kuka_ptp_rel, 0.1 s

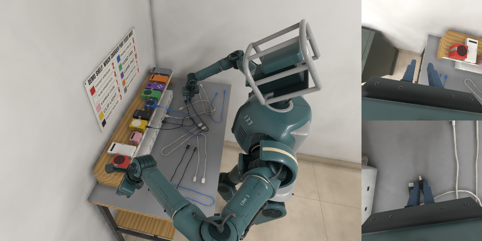R joints 72 68 -105 76 -106 54 -102, 455 -541 14, 12 -22 -97, -88 -48 0, 10. L joints 122 64 -123 108 -100 60 -132, 534 323 279, 52 0 -86, 0 -100 0, 30. Torso joints 423. Base. Camera 218 692 1060, 17 -69 -71, -97 -23 -1

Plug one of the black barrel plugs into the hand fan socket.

R: PTP_REL {A1 -0.01, A2 -0.12, A3 0.00, A4 -0.11, A5 0.02, A6 0.03, A7 0.00}
R: GRIP(0.0)
L: PTP_REL {A1 -0.06, A2 -0.05, A3 -0.01, A4 -0.12, A5 0.05, A6 -0.06, A7 -0.07}
